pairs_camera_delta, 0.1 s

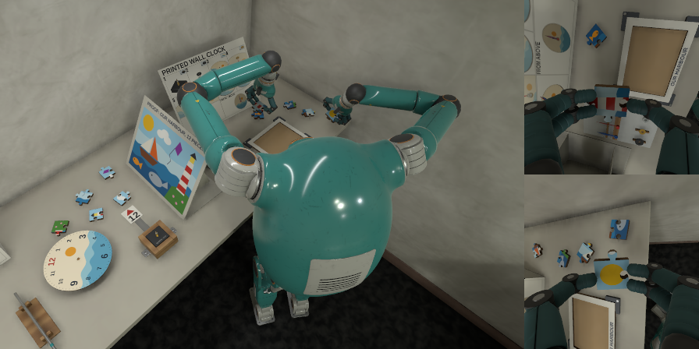R 302 -261 1447, -16 13 98, 70 71 1, 37, tips 0 -27 130, 12 27 131, -12 27 131. L -8 -269 1335, -16 47 87, 77 61 -19, 37, tips 0 28 129, 12 -27 130, -12 -27 130. Base. Camera 1077, 7 -60 -80

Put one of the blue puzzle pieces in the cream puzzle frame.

R: position x=+0 y=+0 z=+0 rotation rx=+0.0 ry=-0.1 rz=+0.0 grip=-15 thumb thumb_x=+0 thumb_y=+6 thumb_z=-3 index index_x=+0 index_y=-4 index_z=-1 middle middle_x=+0 middle_y=-5 middle_z=-2 | L: position x=+41 y=+22 z=+44 rotation rx=-2.9 ry=+2.2 rz=-0.1 grip=-15 thumb thumb_x=+0 thumb_y=-5 thumb_z=-2 index index_x=+0 index_y=+5 index_z=-2 middle middle_x=+0 middle_y=+4 middle_z=-1 | base forward=+0 left=+0 turn_left=+0.0
